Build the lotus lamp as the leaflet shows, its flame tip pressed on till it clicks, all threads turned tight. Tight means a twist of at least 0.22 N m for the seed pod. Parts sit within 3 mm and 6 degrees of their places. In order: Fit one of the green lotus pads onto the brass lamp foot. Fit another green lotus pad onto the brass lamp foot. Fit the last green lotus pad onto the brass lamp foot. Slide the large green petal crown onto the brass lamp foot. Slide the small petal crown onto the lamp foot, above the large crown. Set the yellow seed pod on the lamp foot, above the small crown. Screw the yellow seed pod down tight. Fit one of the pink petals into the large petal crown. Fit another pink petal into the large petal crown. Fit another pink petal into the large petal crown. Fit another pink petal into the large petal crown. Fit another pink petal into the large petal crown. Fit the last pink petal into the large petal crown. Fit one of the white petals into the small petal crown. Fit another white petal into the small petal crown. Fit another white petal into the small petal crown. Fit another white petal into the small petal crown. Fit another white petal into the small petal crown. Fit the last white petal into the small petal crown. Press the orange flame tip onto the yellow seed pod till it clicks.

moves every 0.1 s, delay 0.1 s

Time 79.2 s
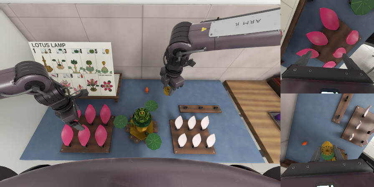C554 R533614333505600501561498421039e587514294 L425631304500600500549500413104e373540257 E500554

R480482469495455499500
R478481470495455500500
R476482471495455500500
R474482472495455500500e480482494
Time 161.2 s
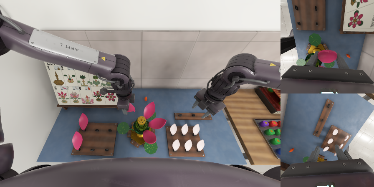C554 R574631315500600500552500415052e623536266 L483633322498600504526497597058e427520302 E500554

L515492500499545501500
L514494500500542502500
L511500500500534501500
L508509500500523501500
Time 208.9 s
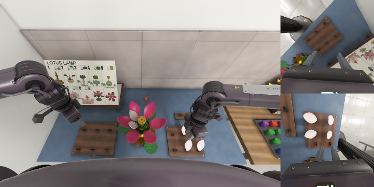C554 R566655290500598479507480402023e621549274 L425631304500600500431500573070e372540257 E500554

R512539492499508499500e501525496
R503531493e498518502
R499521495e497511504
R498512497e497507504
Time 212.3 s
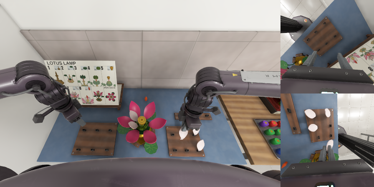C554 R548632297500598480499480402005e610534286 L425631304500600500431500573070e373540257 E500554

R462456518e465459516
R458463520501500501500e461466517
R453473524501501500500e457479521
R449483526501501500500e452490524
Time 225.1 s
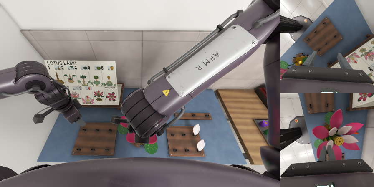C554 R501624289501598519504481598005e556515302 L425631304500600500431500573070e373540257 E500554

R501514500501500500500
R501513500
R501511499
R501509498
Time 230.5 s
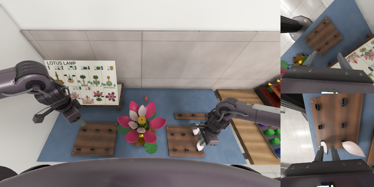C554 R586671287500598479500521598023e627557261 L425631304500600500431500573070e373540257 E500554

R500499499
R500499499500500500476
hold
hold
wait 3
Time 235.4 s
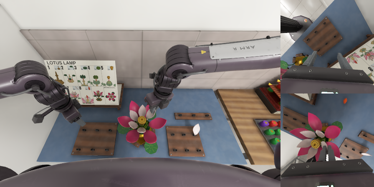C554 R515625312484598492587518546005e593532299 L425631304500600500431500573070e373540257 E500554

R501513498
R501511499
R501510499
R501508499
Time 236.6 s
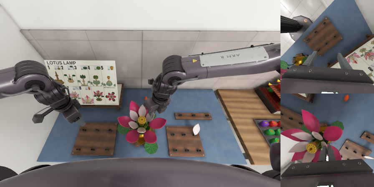C554 R514633312485598492587517547005e592536301 L425631304500600500431500573070e373540257 E500554

hold
hold
R501498499
R502491500
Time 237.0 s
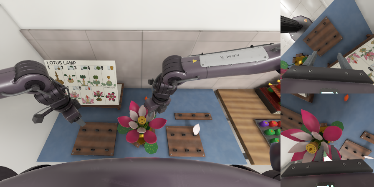C554 R515633312485599492587517547023e592536301 L425631304500600500431500573070e373540257 E500554

R505481501
R514471501500496500500
R525469500500491500500e519481482
R540487500500485500500e525489479
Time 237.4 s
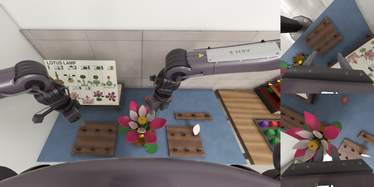C554 R517625312485599492586517549023e595532298 L425631304500600500431500573070e373540257 E500554

R551509499500479499500e527501480
R554523498500477499500e524508482
R553528499500477499500e521510484
R552529499499477499500e518511486
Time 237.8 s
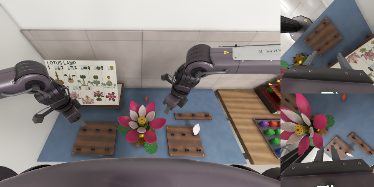C554 R537627313489599488568516571023e606531289 L425631304500600500431500573070e373540257 E500554

R552529498499477500500e517517486
R552529497499477500500e516518486
R552529497499477500500e515518486
R552528498499477500500e513518487
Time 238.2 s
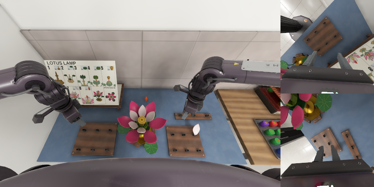C554 R563642312494598483536518592023e617540279 L425631304500600500431500573070e373540257 E500554

R550529498498478501500e510517490
R543535496498481501500e504520496
R534540494499484500500e502523499
R519537493500491500500e500520502
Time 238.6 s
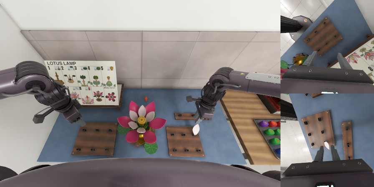C554 R581655312498598479509521597023e619546276 L425631304500600500431500573070e372540257 E500554

R507531493500497500500e497518503
R501524494e497517504
R499517495e498513502
R499508497e498507503
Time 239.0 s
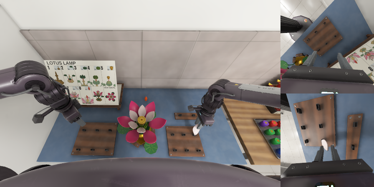C554 R587669309500598478501522598023e619554277 L425631304500600500431500573070e372540257 E500554

Re499500501
hold
hold
hold
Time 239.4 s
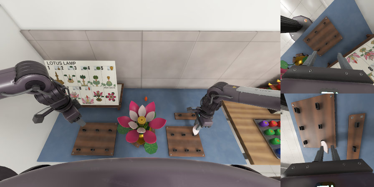C554 R587671309500598479501521598023e619556277 L425631304500600500431500573070e373540257 E500554

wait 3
R499499500
hold
R499500499
hold
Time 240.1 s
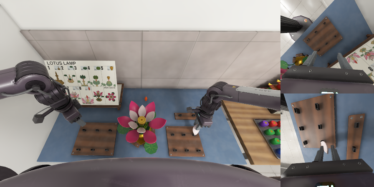C554 R586671309500598479501521598023e619556277 L425631304500600500431500573070e373540257 E500554

hold
R500499499500500500476
hold
hold
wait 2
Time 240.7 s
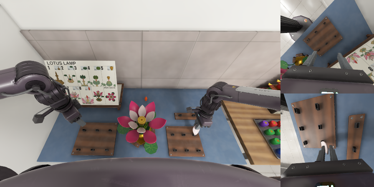C554 R586671309500598478501522598007e619556277 L425631304500600500431500573070e373540257 E500554

hold
R500499500
R500493500
R500484500
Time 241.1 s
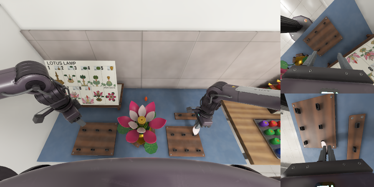C554 R586670309500598478501522597006e619555277 L425631304500600500431500573070e373540257 E500554

R498472500501501500500
R495464499502504500500
R485458496502512498500
R474455494502521497500
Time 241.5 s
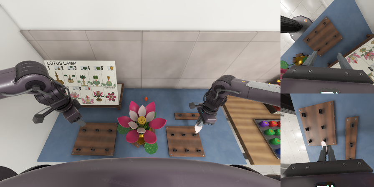C554 R583655308499598481510519598006e623551271 L425631304500600500431500573070e372540257 E500554

R466455493503528497500
R462458492503533497500e500488499
R461459492503534497500e497481505
R460458492503534498500e494476508
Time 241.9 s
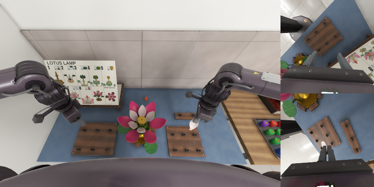C554 R567636306496599487554513583006e623545269 L425631304500600500431500573070e373540257 E500554

R460458492503534499500e490472510
R461460492502534500500e489473510
R460460492502535501500e487471510
R458462492502536501500e485471513
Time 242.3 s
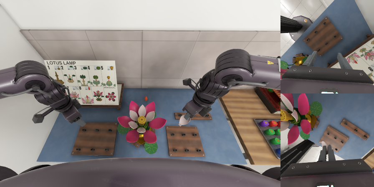C554 R550618302492600495589510545006e619532273 L425631304500600500431500573070e373540257 E500554

R456473491501538502500e480478519
R453486491501541503500e476486526
R451496491501542504500e470489531
R451503491501542505500e465493534
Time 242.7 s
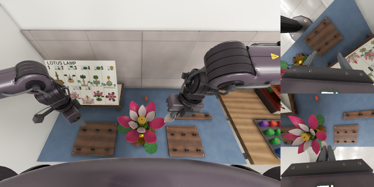C554 R532610299489599503599512495006e612526280 L425631304500600500431500573070e373540258 E500554

R459515492501536505500e465501533
R470526494500527505500e471513529
R484526496500516504500e483519520
R496521498e493517511
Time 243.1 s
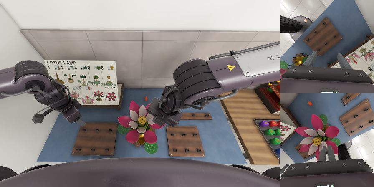C554 R515619296485598509584518449006e596528296 L425631304500600500431500573070e373540257 E500554

R501512499
R502504499
hold
hold
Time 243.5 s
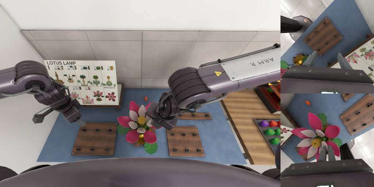C554 R515623296484598510583519448006e595530297 L425631304500600500431500573070e373540257 E500554

hold
hold
hold
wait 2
R502500498
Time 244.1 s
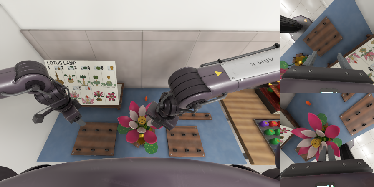C554 R515623296484598510583519448006e595530297 L425631304500600500431500573070e373540257 E500554

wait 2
R501499499
hold
R501499499500501500500
hold
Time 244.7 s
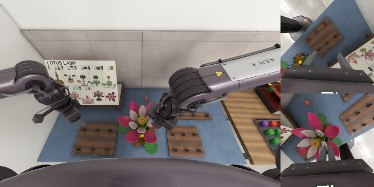C554 R515623296484598510583518448006e595530297 L425631304500600500431500573070e373540257 E500554

hold
R501500499
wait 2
R499505500
R498511501501500501500
R498514501
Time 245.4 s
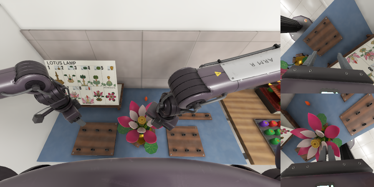C554 R515624297484598510583519447006e594532298 L425631304500600500431500573070e373540257 E500554

R499515500
R501513499
R501511499
R502510499
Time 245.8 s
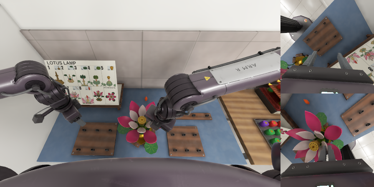C554 R514631297483598510583520448006e594536300 L425631304500600500431500573070e373540257 E500554

R502508499
R502505499
hold
hold
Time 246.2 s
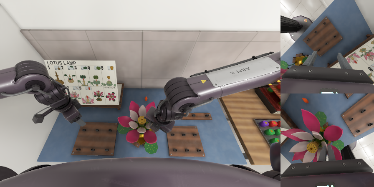C554 R514633297483598511583520448006e593538300 L425631304500600500431500573070e373540257 E500554

R502500499500500499518
hold
hold
hold
R501500499
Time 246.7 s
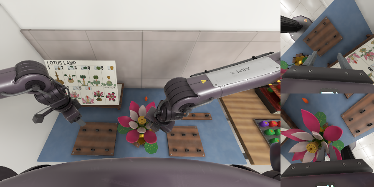C554 R514634297483598511583520448024e593537300 L425631304500600500431500573070e373540257 E500554

hold
R501495498
R503486497
R505474501500503501500
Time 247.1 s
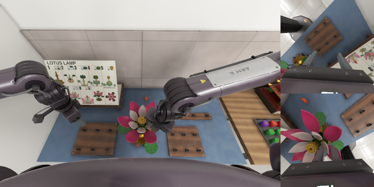C554 R514633297484598511583519448024e593537300 L425631304500600500431500573070e373540257 E500554

R506463506499509501500e512478486
R504466520497520501500e506481490
R500481539494533501500e498494500
R497495552493542502500e491504508
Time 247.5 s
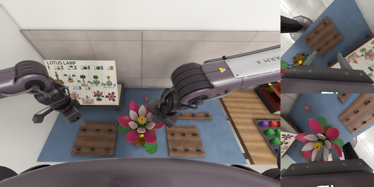C554 R516620301484598511573519435024e597529296 L425631304500600500431500573070e373540257 E500554

R497503556493545502500e487506511
R497509555494545502500
R498514553495545502500
R498523549496542502500
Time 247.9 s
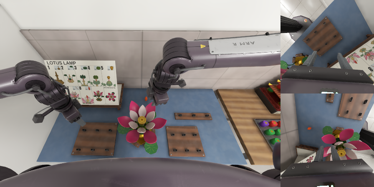C554 R514620325488599509516511402024e591532300 L425631304500600500431500573070e373540257 E500554

R498533545497538502500
R498541540497534502500e475525514
R499546536498530501500
R499548535499529501500
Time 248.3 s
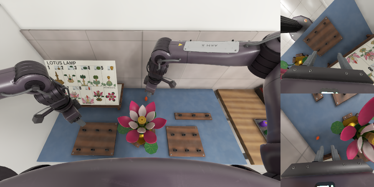C554 R513636348491599508452503412024e578545308 L425631304500600500431500573070e373540257 E500554

R498548533499528501500
R499547530499526501500
R499546527500523501500
R500539520500517501500
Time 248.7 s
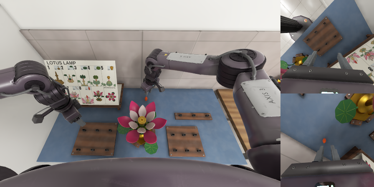C554 R512655361494599508423501436024e568557310 L425631304500600500431500573070e373540256 E500554

R500529510500509500500
R500517503501504500500
R500506500
hold
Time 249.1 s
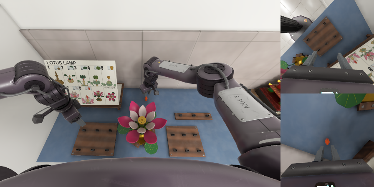C554 R512668367495600508413500450024e558567309 L425631304500600500431500573070e373540256 E500554

hold
hold
hold
R501510499500500500520
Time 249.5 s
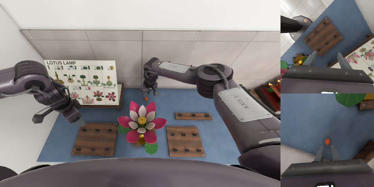C554 R511668368495599509413500451024e558567309 L425631304500600500431500573070e373540257 E500554

R500521500
R500531501
R499535502
R499529500
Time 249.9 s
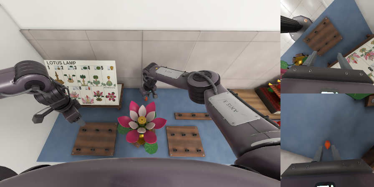C554 R511679369495599509413500451035e552572308 L425631304500600500431500573070e373540257 E500554

R500517500
R501507499
hold
hold
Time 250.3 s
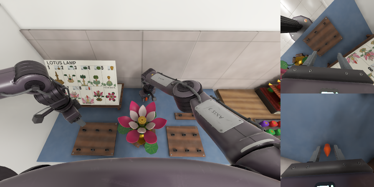C554 R511687369495599509413500450044e542580303 L425631304500600500431500573070e373540257 E500554

hold
hold
hold
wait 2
R502498496
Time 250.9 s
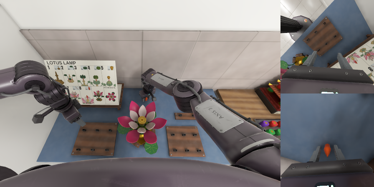C554 R511687369495599509413500451044e542580303 L425631304500600500431500573070e373540257 E500554

R502497495
hold
hold
hold
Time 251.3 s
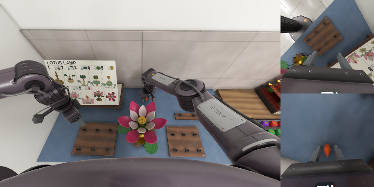C554 R511686369495599509413500451044e544579304 L425631304500600500431500573070e373540257 E500554

R501499497500500500460
R502499497500500500460
R502499497500500500460
hold
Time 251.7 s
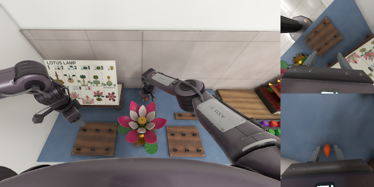C554 R511686369495599509413500451044e544579304 L425631304500600500431500573070e373540257 E500554

hold
R502498498500500500463
hold
R501498497
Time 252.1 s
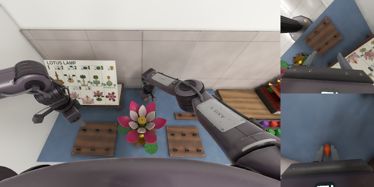C554 R511686369495599509413500451020e543580304 L425631304500600500431500573070e373540257 E500554

hold
R502492497
R502482497
R502469496e524476510
